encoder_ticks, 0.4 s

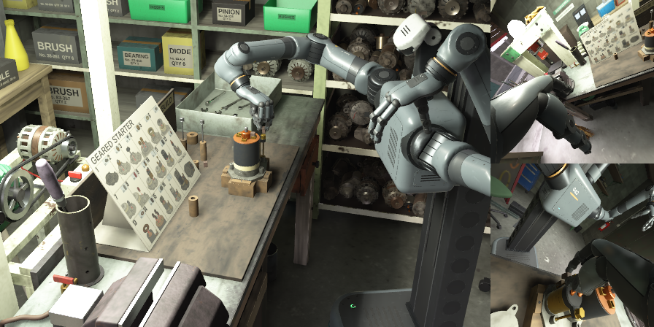R joints 82 75 -64 94 151 -97 -95, 478 -183 972, -7 23 -97, -73 65 21, 0, tips 16 36 123, 24 56 124, 6 44 65, -13 42 57. L joints -56 90 126 113 119 -115 27, 250 422 1249, 0 1 -100, -100 0 0, 96, tips 17 13 122, 29 -106 123, 6 -107 125, -18 -107 121. Torso joints 515. Base. Camera 677 1583 1848, -7 -87 -49, -100 8 -1
2979,2903,1315,3121,3766,941,970,0,16,36,123,24,56,124,6,44,65,-13,42,57,1409,3076,3476,3331,3403,737,2352,96,17,13,122,29,-106,123,6,-107,125,-18,-107,121,515,0,0,2048

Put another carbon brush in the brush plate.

3064,2703,1330,2856,3806,864,1075,0,18,45,120,23,46,121,6,45,64,-13,42,57,1409,3077,3477,3330,3404,736,2354,96,17,13,122,29,-106,123,6,-107,125,-18,-107,121,515,0,0,2048
